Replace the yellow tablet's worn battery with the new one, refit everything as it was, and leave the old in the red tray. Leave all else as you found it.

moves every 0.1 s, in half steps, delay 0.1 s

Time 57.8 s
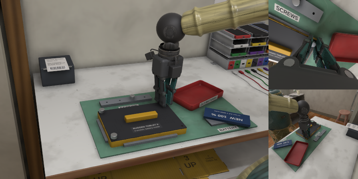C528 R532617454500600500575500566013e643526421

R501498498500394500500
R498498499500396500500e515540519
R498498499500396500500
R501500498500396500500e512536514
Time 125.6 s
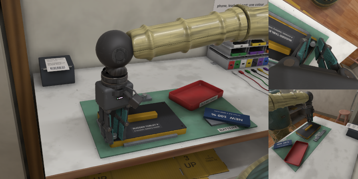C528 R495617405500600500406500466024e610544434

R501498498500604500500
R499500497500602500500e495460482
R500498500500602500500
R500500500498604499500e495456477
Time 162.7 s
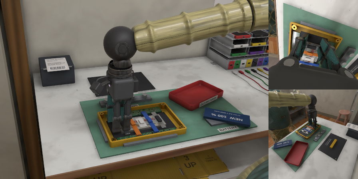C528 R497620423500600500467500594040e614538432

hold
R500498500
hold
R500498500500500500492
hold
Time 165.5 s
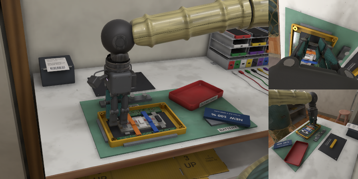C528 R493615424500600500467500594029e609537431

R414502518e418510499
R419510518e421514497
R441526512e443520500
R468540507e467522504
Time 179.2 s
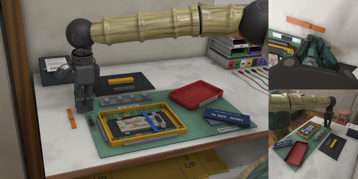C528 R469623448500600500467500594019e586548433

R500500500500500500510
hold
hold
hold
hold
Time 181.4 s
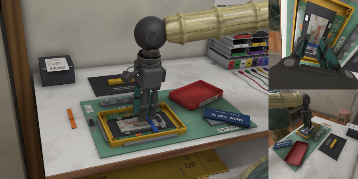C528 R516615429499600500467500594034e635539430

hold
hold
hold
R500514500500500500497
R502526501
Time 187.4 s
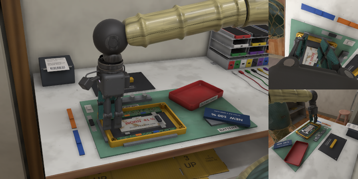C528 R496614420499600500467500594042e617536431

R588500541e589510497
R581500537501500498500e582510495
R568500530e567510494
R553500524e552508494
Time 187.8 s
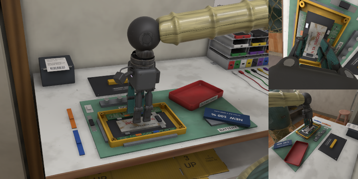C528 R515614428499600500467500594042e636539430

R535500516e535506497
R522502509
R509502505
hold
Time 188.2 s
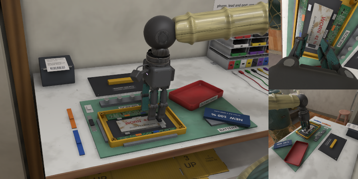C528 R523615432500600500467500594042e642540429

hold
hold
hold
R502512501
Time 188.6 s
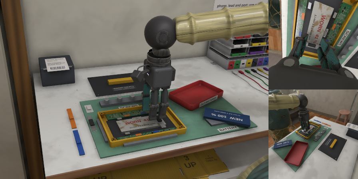C528 R523615432500600500467500594042e641540429

R504526501
R504526501
R502516501
R501508498
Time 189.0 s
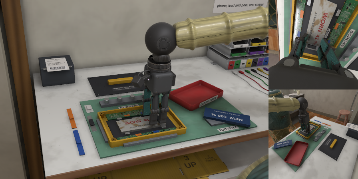C528 R523619432500600500467500594042e642541430

hold
hold
R500498500500500500481
hold
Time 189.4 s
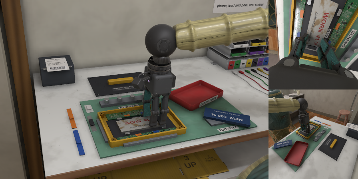C528 R524620432500600500467500594038e642541430

hold
hold
hold
R498500499500500500492
hold
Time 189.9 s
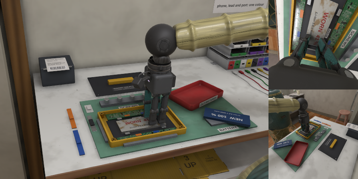C528 R524620432500600500467500594029e642541430

hold
R498492499
R498486499
R501488498
Re502504501
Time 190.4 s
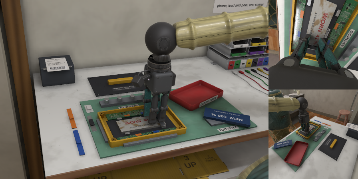C528 R523618432500600500467500594029e642540430

hold
hold
R489488494
R477478486
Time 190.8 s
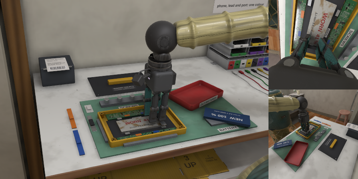C528 R523618432500600500467500594029e641541430

R457480471e458484501
R435488456e433484506
R419494446e415482504
R410496441e407482501
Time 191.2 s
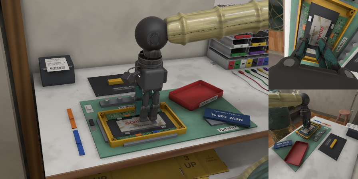C528 R512614425500600500467500594029e627536430

R410500439e404486498
R412502442e404488496
R415506443e408492493
R424512448e416500494
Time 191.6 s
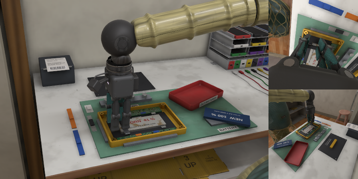C528 R492614412500600500467500594029e606533429

R447528464
R470540482
R489536494
R499526497
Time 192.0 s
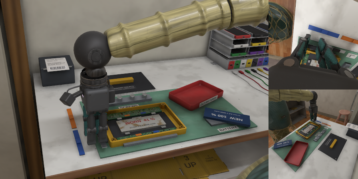C528 R482621405500600500467500594029e596535429

R501512498
hold
hold
R500500500500500500510
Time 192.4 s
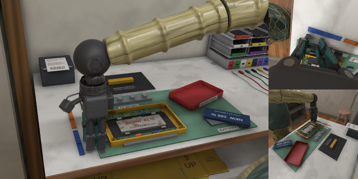C528 R482623405500600500467500594029e595536429

hold
hold
R500498500
hold
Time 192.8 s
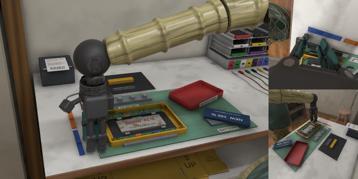C528 R482623405500600500467500594039e595536429

hold
hold
R500484500e504498499
R505466504500500500535e513492498
R527458519e538488500
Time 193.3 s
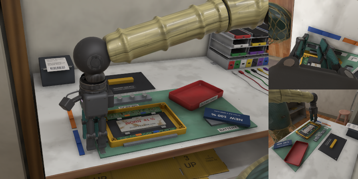C528 R482619405500600500467500594039e597535429

R551462538e563490501
R571476554e582500506
R581492562e592508509
R581498560e590512506
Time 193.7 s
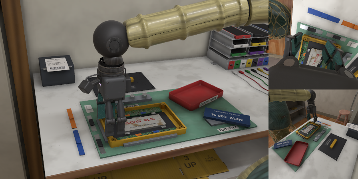C528 R497614416500600500467500594074e614535430

R574500556e581514503
R562502548e567512501
R551502538e551510500
R534504526
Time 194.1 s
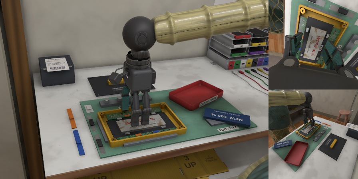C528 R511614427499600500467500594074e630538431

R520504515
R508504507
hold
hold
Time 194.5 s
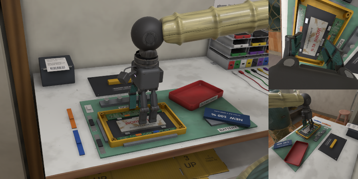C528 R514615429500600500467500594074e632538431

hold
hold
R498510499500500500490
R498522499
R501528498
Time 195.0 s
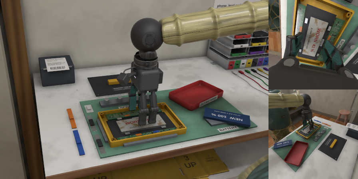C528 R514617429500600500467500594064e632539431

R501528498e498516508
R500522500
R500514500
hold
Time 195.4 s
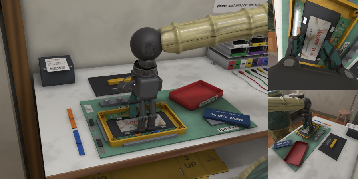C528 R514622429500600500467500594064e632541432

hold
R498500499500500500487
hold
hold
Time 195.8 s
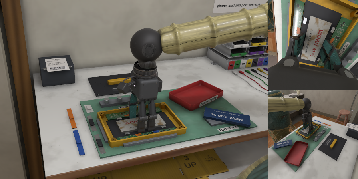C528 R514622429500600500467500594056e631541432

hold
hold
R500500500500500500494
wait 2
R500484500
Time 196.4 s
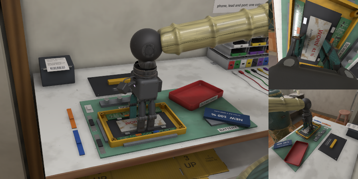C528 R514622429500600500467500594056e631541432

R503466503
R515450513500494500500e522488490
R532448529500488500500e539496491
R553464551500488500500e557506491
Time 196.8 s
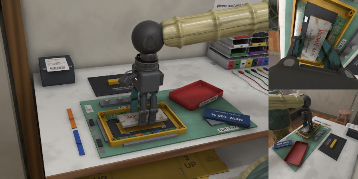C528 R516614431500600500464500593056e637539430

R568482564500488500500e568518493
R575494568500488500500e568524493
R575498568501488498500e566522490
R574498570503488499500e560524490
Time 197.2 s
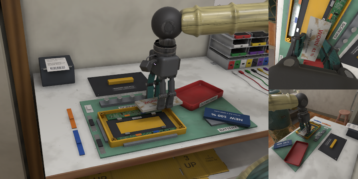C528 R532611445499600499455500589056e652544428

R574498570503488499500e558524489
R575500568500488500500e554522488
R573502568500488500500e550522487
R569500565501488498500e542520488
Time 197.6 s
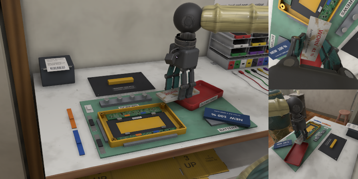C528 R548611460499600499447500585056e665549426

R562500560503488499500e537518489
R550502548503488499500e528516492
R539506536500490500500
R524508523500492500500
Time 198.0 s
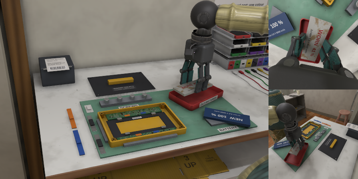C528 R561612472500600500439500579056e671553424

R513508513
R504506506503498499500
hold
R499498497
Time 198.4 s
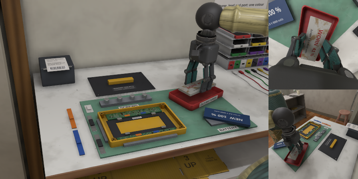C528 R564614475500600500437500578056e672554423

hold
hold
hold
R498512499
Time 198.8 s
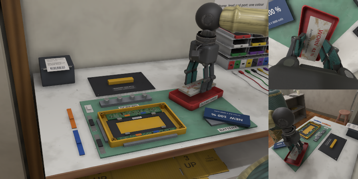C528 R564613475500600500437500578056e672554423

R499526497
R499534497
R499532497
R499524497e503516505
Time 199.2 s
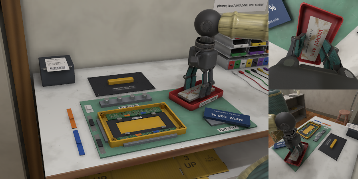C528 R564620475500600500437500578056e672556424

R499514497
R500506500
hold
R499500497500500500500
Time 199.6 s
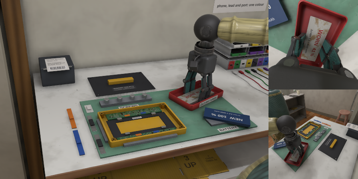C528 R564622475500600500437500578056e673558425

hold
R498500499500500500510
R500500500500500500509
hold
hold
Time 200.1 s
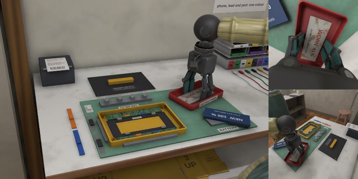C528 R564622475500600500437500578065e673558425

hold
R498500499
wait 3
R498486499
R501470498500498500513
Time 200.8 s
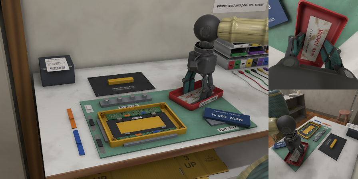C528 R564622475500600500437500578065e673557425

R506454487500490500500
R513448473500480500500
R527462450500470500500e539498477
R540482429500464500500e556512470
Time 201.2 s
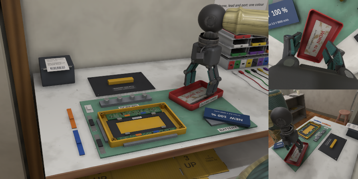C528 R567612468500600500426500568078e678555421

R545494420500462500500e562516465
R546498418498462499500e558514464
R539500424499462497500e552518469
R534502433498462499500e545516471
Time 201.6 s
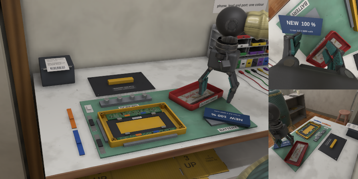C528 R577611451500600501410500543078e691558413

R528506446498464499500e538512474
R524508457498466499500e529518482
R515510473498474499500e518514489
R507512485498478499500e510508495
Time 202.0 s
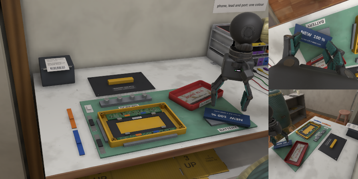C528 R582613442500600500402500520078e697561409

R502506492500456500500e503506499
R499502497500428500500e501510503
R500500500500416500500
R500500500500414500500
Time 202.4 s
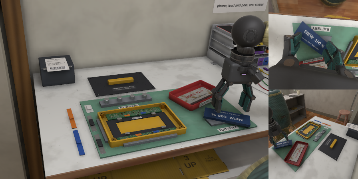C528 R583614441500600500404500472078e698563409

R498498499500414500500e499508504
R498500499500414500500
R500500500500414500500e501510503
R500498500500420500500
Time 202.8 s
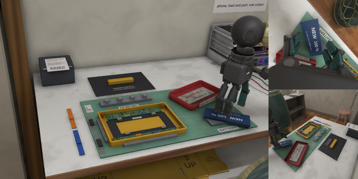C528 R583614441500600500442500419078e698565409

R498500499500446500500
R498500499500476500500
R499500497500488500500e501516504
R496500499500490500500e499546515
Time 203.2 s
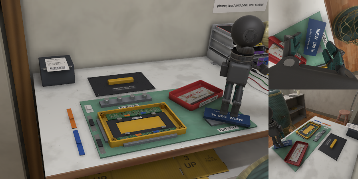C528 R582614441500600500466500406078e698567410

R498500499500490500500e496564520
R502500501500494500500e498556514
Re498532508
hold
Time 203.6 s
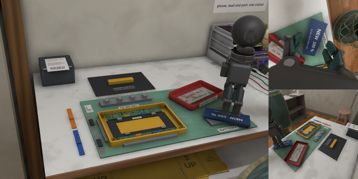C528 R583614441500600500471500404078e697578413

hold
hold
hold
R498512499500500500490
R496524499
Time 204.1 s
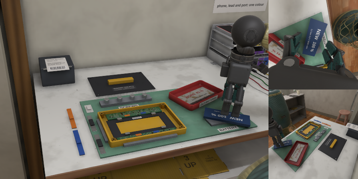C528 R583614441500600500470500404078e697578413

R496528501
R496526501
R496520499
R498512499500502500500
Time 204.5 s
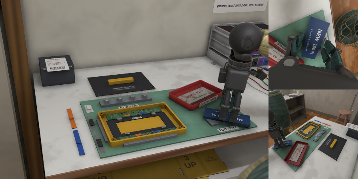C528 R582620441500600500471500404068e697579413

R500506500
hold
hold
R498498499500500500483
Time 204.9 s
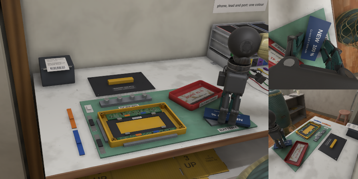C528 R582622441500600500470500405068e697580413

hold
hold
hold
hold
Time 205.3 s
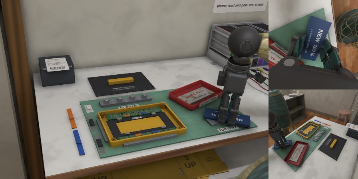C528 R582621441500600500470500405056e697580413

R500500500500500500494
hold
hold
R500486500500502500500
R498472499500508500500
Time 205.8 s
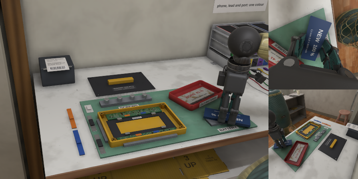C528 R582621441500600499470499405056e697579413

R489464496500520500500
R480464496500532500500
R472474495502538501500e474486517
R465482493502538501500e472492520
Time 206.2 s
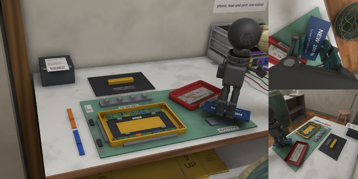C528 R579614441500600500452500412056e694576415

R461490491500536500500
R461494491500538500500
R461496491500538500500
R460496493499538502500
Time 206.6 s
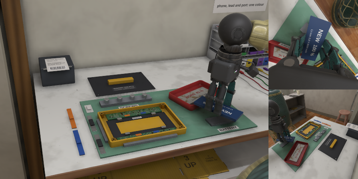C528 R571612439500600501429500430056e687572420

R460498493499538502500
R460500493500536500500e466494521
R459500491502536501500
R459500491501538503500
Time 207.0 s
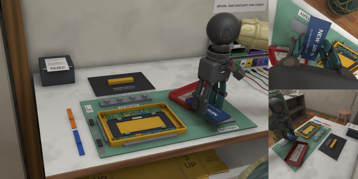C528 R562612438499600500412500453056e679570424

R461498491499538502500
R460498493500538500500e467488517
R460498493500538500500e465488516
R461498491499538502500e466488514
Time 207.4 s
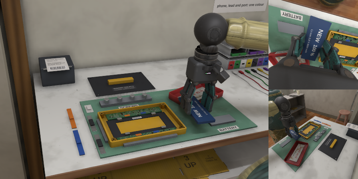C528 R553612436499600501402499481056e671566428

R461498491499538502500e464488514
R460500493500536500500e464486514
R460498493500536500500e467486512
R461498491499538502500e463486511
